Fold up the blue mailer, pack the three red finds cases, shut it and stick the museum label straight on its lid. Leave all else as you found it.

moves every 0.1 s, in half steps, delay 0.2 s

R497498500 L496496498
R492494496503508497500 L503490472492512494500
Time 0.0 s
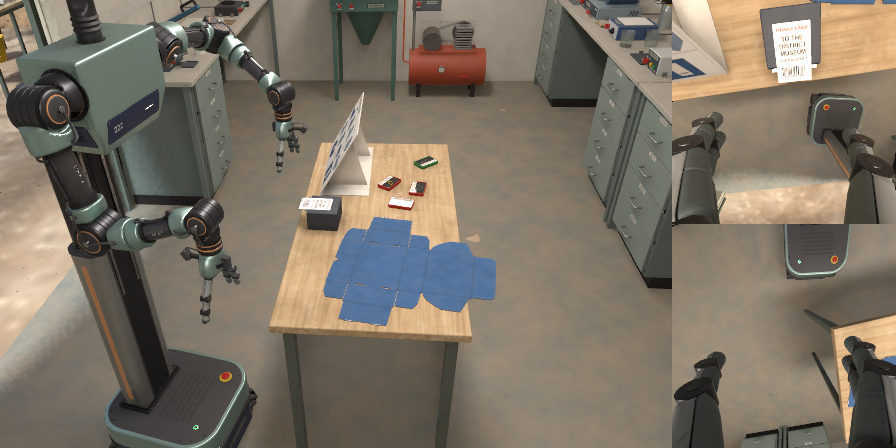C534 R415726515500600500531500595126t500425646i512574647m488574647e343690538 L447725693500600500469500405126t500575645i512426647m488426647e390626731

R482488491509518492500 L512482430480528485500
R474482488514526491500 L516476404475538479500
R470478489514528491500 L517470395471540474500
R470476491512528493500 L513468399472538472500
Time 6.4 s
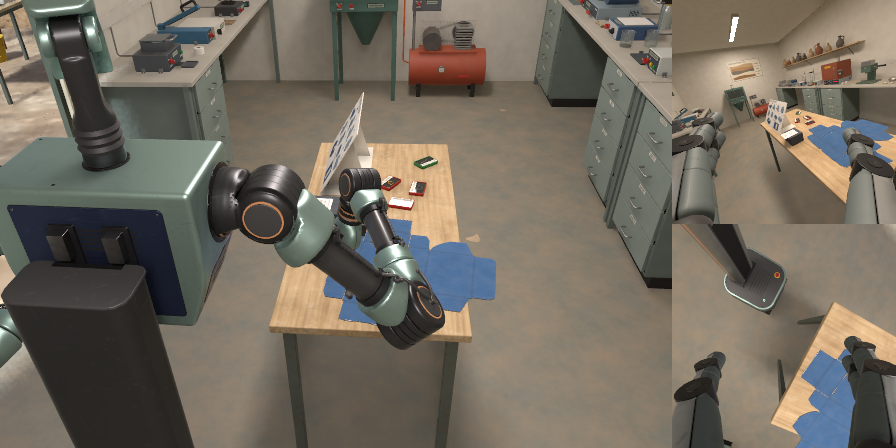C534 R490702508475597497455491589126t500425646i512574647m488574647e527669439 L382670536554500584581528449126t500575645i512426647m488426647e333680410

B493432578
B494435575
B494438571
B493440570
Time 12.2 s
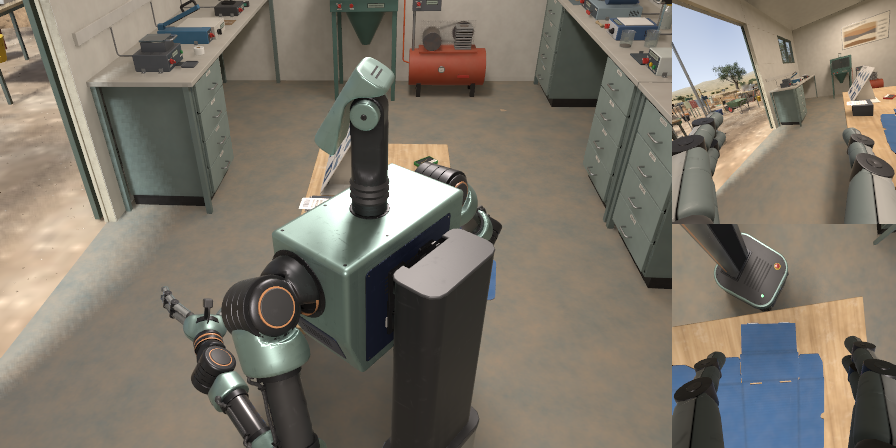C534 R501741560486597479403491524126t500425646i512574647m488574647e578707541 L410709495470500595592527529126t500575645i512426647m488426647e475717376

R500538497e500540500 L502538499e500540500
R500538497e500540500 L502540499e500540500
R500538497e500540500 L500538497e500540500
R502536499e500538503 L500536497e499540498
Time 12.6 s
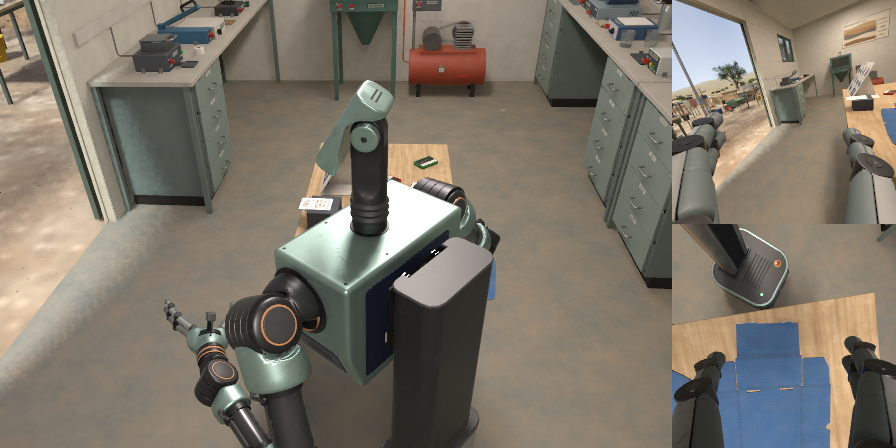C534 R501750560486597479403491524126t500425646i512574647m488574647e579716541 L410718495470500595592527529126t500575645i512426647m488426647e475726376

R502530499e501536507 L500530497e496540498
R500520500e501526507 L502520499e496534498
R499510498e500514503 L502510499e497518500
R500502497
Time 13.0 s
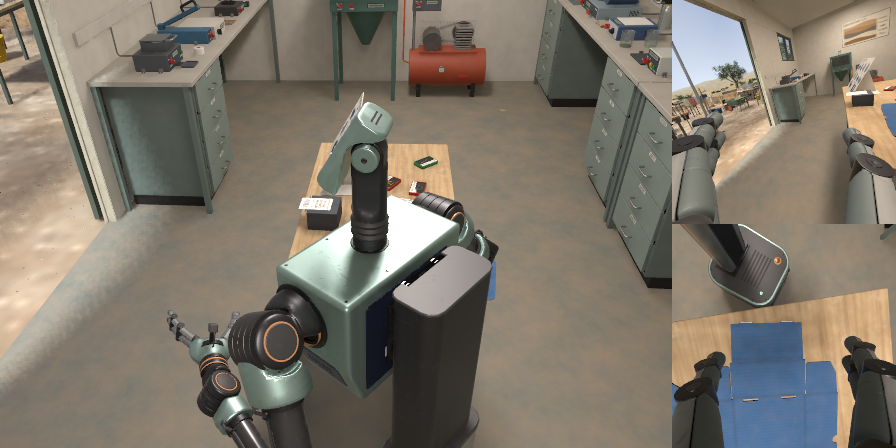C534 R501756560486597479403491523126t500425646i512574647m488574647e579724543 L410725494470500595592527529126t500575645i512426647m488426647e475735376

hold
L500500497
hold
hold
Rt500498499i500502499m500502499
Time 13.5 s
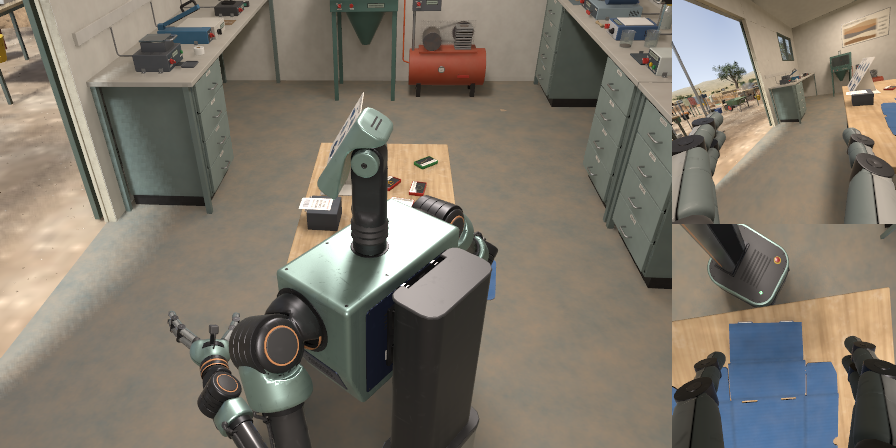C534 R501757560486597479403491523126t500425646i512574647m488574647e579724543 L410725494470500595592527529126t500575645i512426647m488426647e475735376

Rt500491495i500509496m500509496
Rt500482488i500519489m500519489
Rt500477482i500525484m500525484
Rt500480484i500521485m500521485
Rt500488490
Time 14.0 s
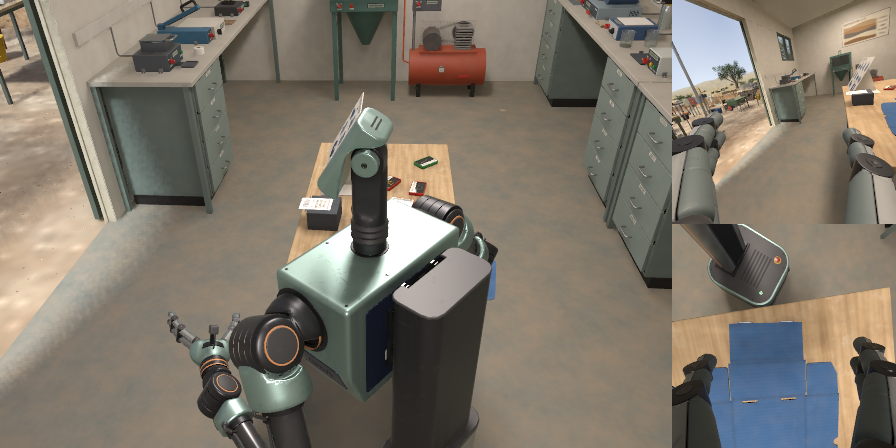C534 R501757560486597479403491524126t500410636i512589638m488589638e579724543 L410725494470500595592527529126t500575645i512426647m488426647e475735376

hold
hold
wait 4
R512524495497502497500t500505504i500494503m500494503
R522550492495502494500
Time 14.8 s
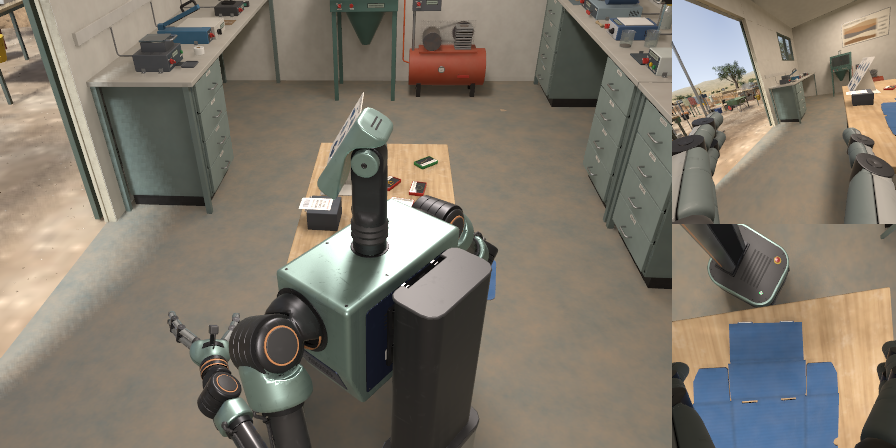C534 R501757560486597479403491524126t500398626i512601629m488601630e579724543 L410725494470500595592527529126t500575645i512426647m488426647e475735376

R525556492493502495500t500505504i500494503m500494503
R522552492495502497500t500505505i500496502m500496502
R516544494497502497500t500501501i500499501m500499501
R512534495497502497500t500504503i500496503m500496503
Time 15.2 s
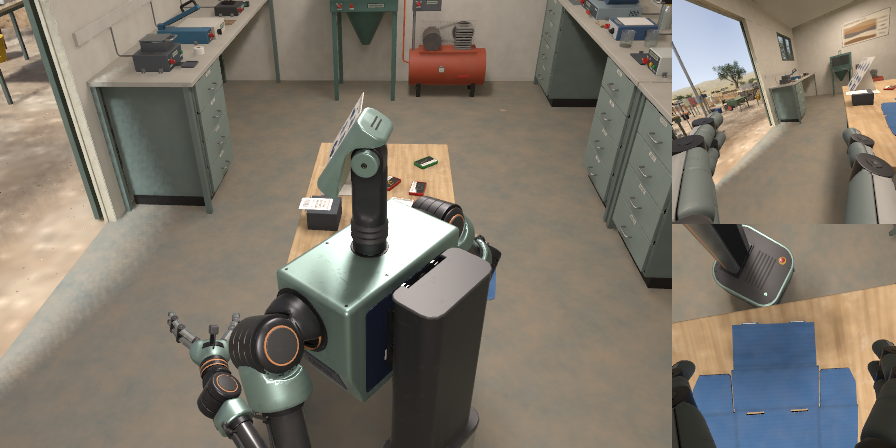C534 R505767558489596475403496525126t500403630i512593634m488593634e582726537 L410725494470500595592527529126t500575645i512426647m488426647e475735376

R506528498i500499501m500499501
R502526499
R500516497i500501499m500501499
hold
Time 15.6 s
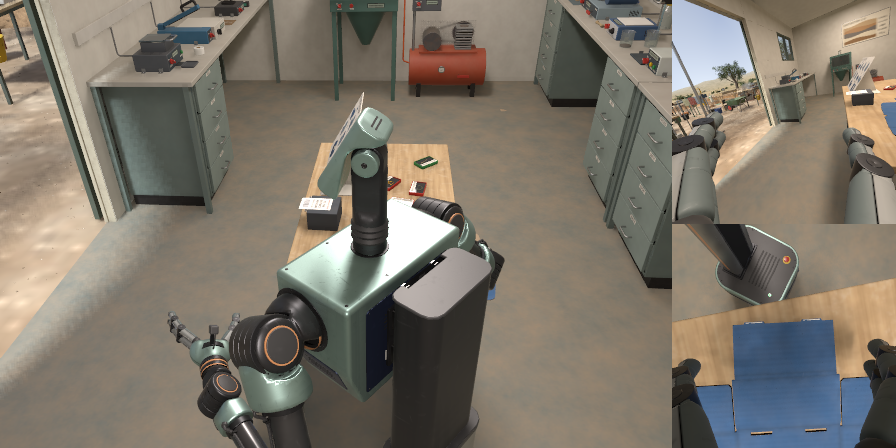C534 R507775558491596474404498526126t500407633i512591636m488591636e581729534 L410725494470500595592527529126t500575645i512426647m488426647e475735376

hold
hold
R502500499
R502504499
R500508500
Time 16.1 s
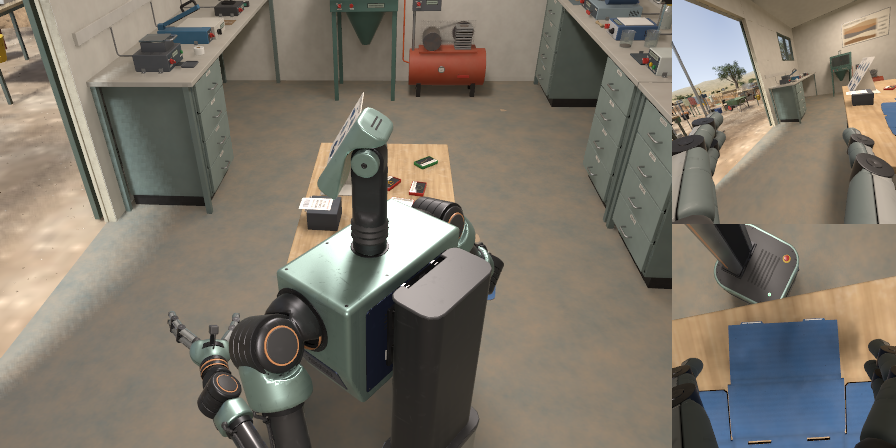C534 R507777558491596474404498526126t500407633i512592635m488592635e581729533 L410725494470500595592527529126t500575645i512426647m488426647e475735376

R500508500
R500508500
R500508497
R500508497
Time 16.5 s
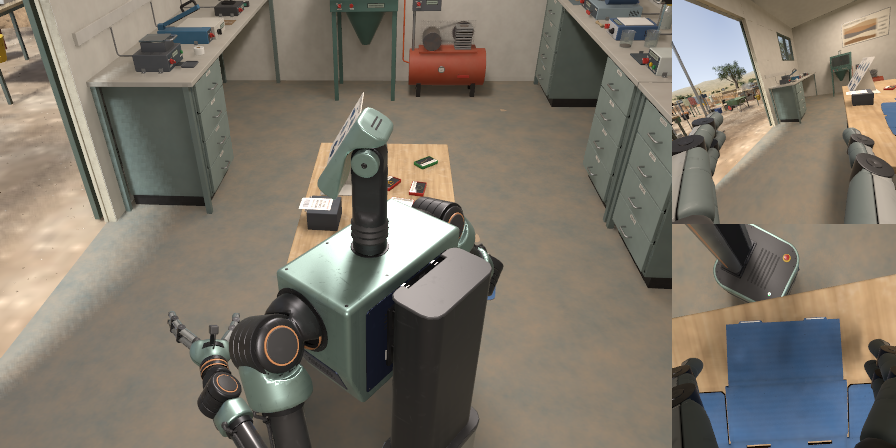C534 R507779558491596474404498526126t500407633i512592635m488592635e580730532 L410725494470500595592527529126t500575645i512426647m488426647e475735376

R502510499
R502510499
R499508498
R499508498
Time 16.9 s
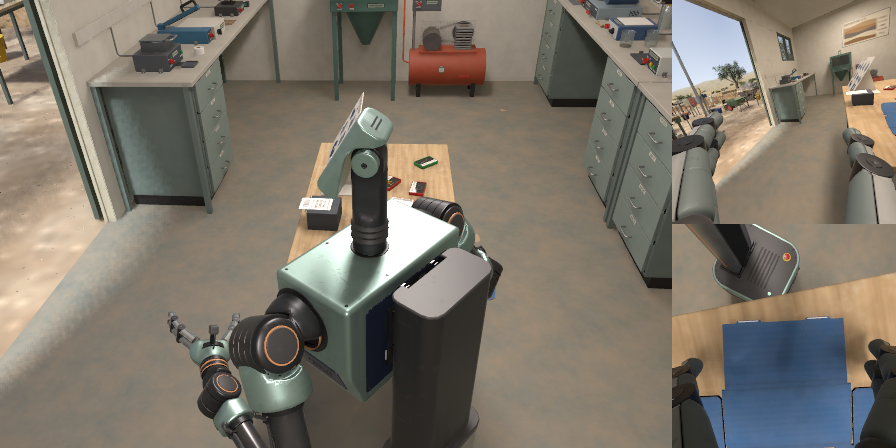C534 R508781558491596474404498526126t500407633i512592635m488592635e580731530 L410725494470500595592527529126t500575645i512426647m488426647e475735376

R500508500
R502508499
R502508499
R500508497
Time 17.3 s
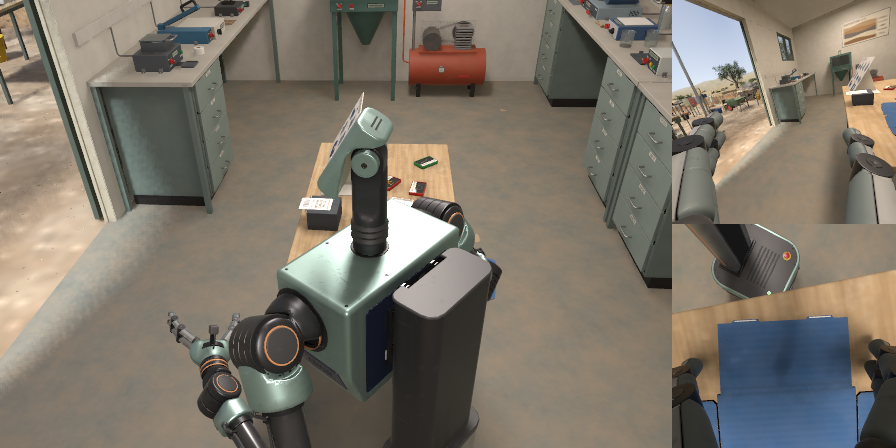C534 R507783558491596474404498526126t500407633i512592635m488592635e579732529 L410725494470500595592527529126t500575645i512426647m488426647e475735376

R502498499
Rt500501501
hold
R499500498
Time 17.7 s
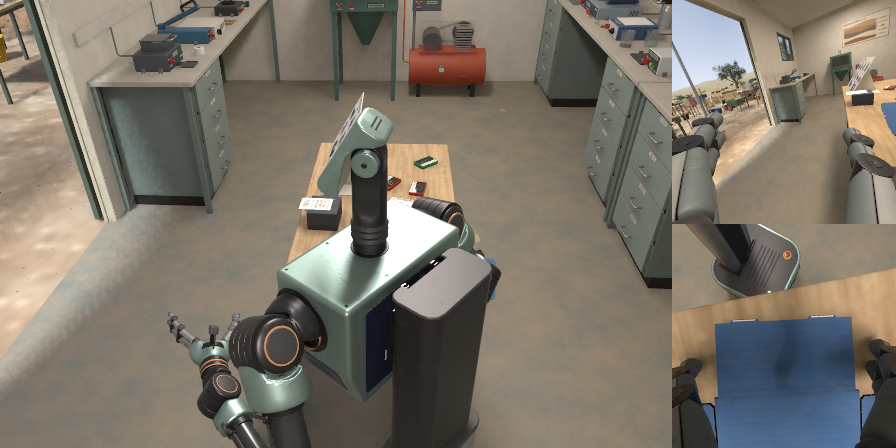C534 R508784558491596474404498526126t500407633i512592635m488592635e579732529 L410725494470500595592527529126t500575645i512426647m488426647e475735376

hold
hold
Rt500501501i500499501m500499501
R499496498t500509507i500491507m500491507
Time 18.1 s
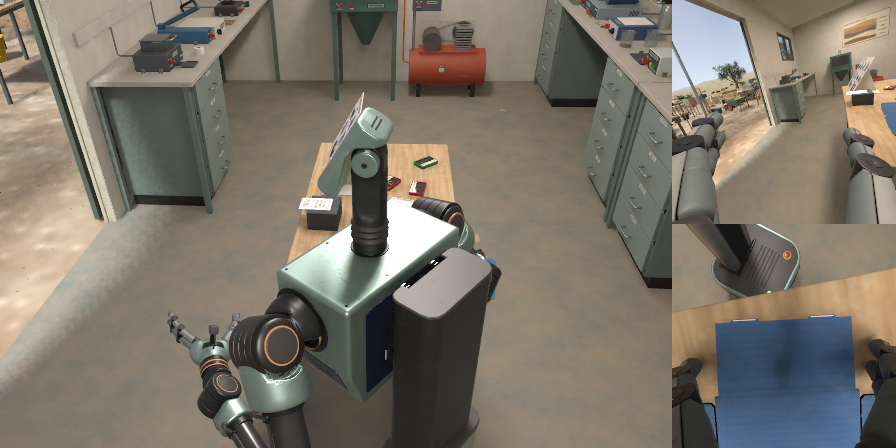C534 R508784558491596474404498526126t500407633i512592635m488592635e578732529 L410725494470500595592527529126t500575645i512426647m488426647e475735376

Rt500512509i500488509m500488509
R499496498t500513509i500487509m500487509
R499496498t500516509i500486507m500485509
R500498497t500516507i500486504m500483507
R502500499t500514505i500494502m500484505
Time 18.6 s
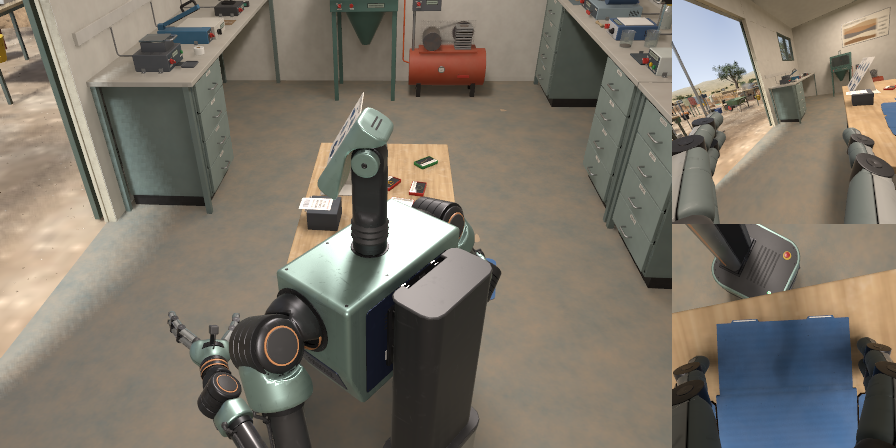C534 R507782558491596474404498526126t500415640i512579644m488584642e578732529 L410725494470500595592527529126t500575645i512426647m488426647e475735376

R502502499i500496501m500492503
Rt500508503i500497500m500496501
Rt500498499i500496501m500501500
Rt500499500i500496501m500499501
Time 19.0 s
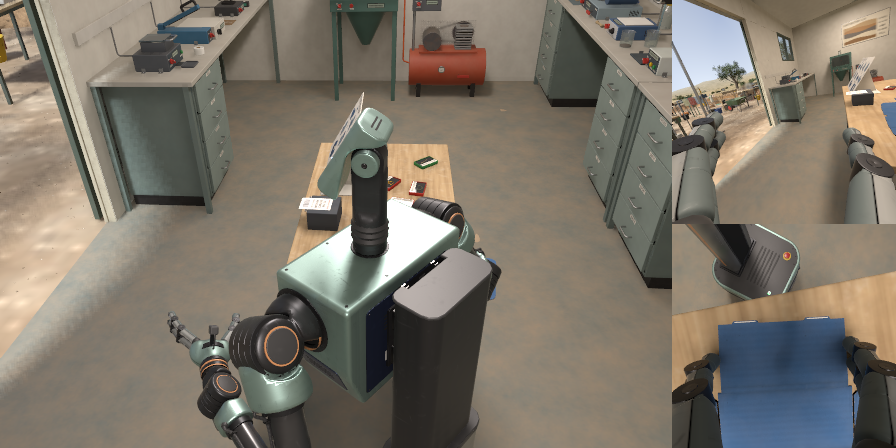C534 R507781558491596474403498526126t500421642i512571646m488577644e579732530 L410725494470500595592527529126t500575645i512426647m488426647e475735376

R497506503501502502500
R474504519500516500500t500507504i500492501m500493504
R451504538500532500500
R443504550500540500500
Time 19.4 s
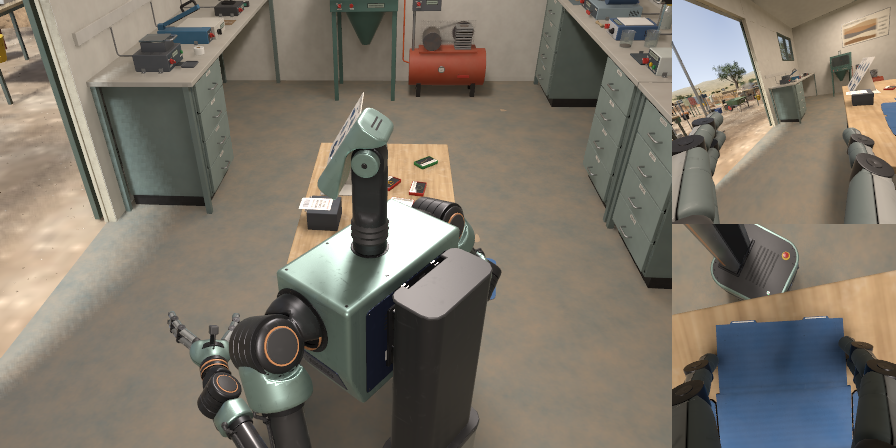C534 R505782559489596475405497531126t500419642i512566647m488577645e576733530 L410725494470500595592527529126t500575645i512426647m488426647e475735376

R442506558499544498500
R449506560499542498500
R454506567500544500500
R461506569500544500500
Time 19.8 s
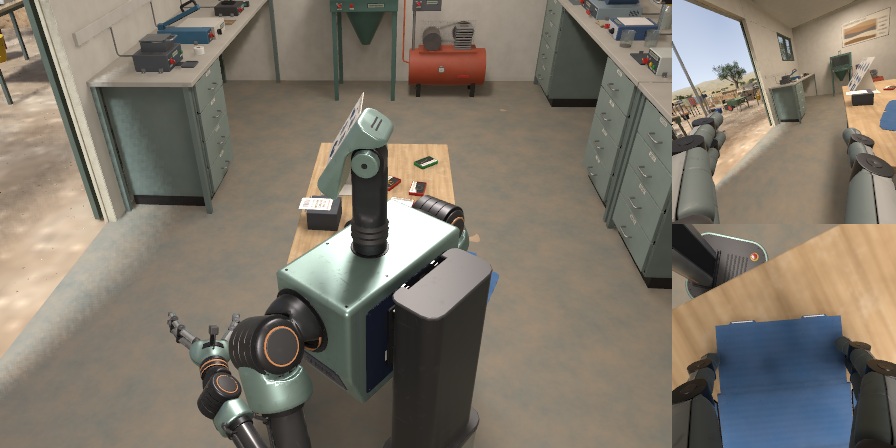C534 R491781573481596480421497561126t500420643i512564647m488576646e563737533 L410725494470500595592527529126t500575645i512426647m488426647e475735376

R468506571499542498500
R473506574499542498500
R480506576500542500500
R488506577500542500500
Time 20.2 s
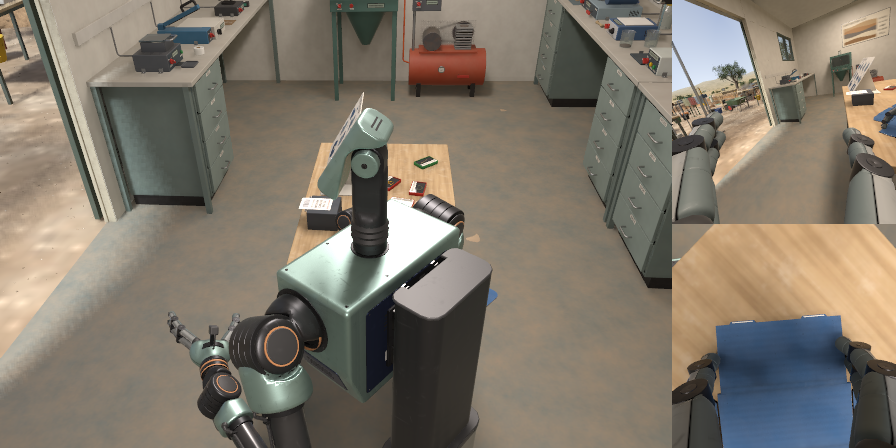C534 R485781587476596485440497580126t500420643i512564647m488576646e554736540 L410725494470500595592527529126t500575645i512426647m488426647e475735376

R494506580499544498500
R501506580499544498500
R507506577502542499500
R514506579502542499500
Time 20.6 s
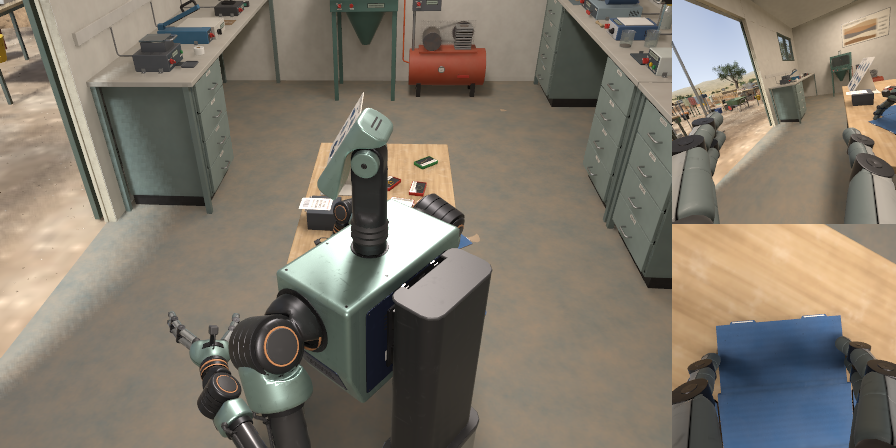C534 R482781604473596493467498594126t500420643i512564647m488576646e548732547 L410725494470500595592527529126t500575645i512426647m488426647e475735376

R521506579499542498500
R528506575499542498500
R534506573500542500500
R539506569500540500500
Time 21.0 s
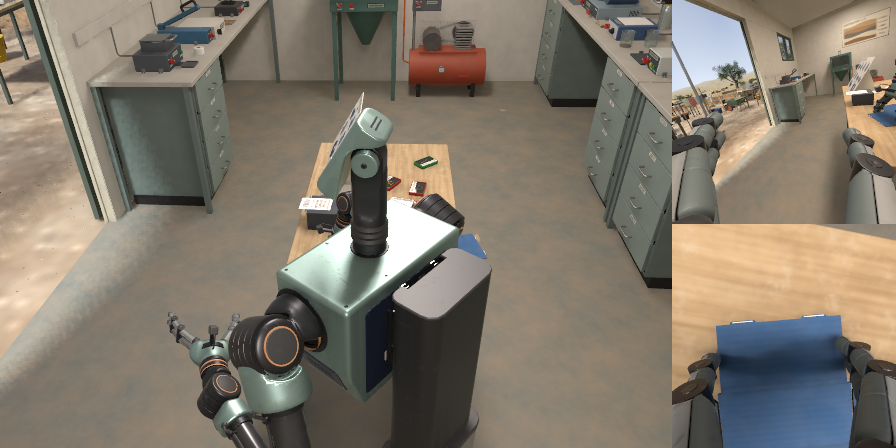C534 R486781621472596502497498600126t500421643i512563647m488576646e545726554 L410725494470500595592527529126t500575645i512426647m488426647e475735376

R544506570499542498500
R551506565499542498500
R554506559500540500500
R559506555500540500500
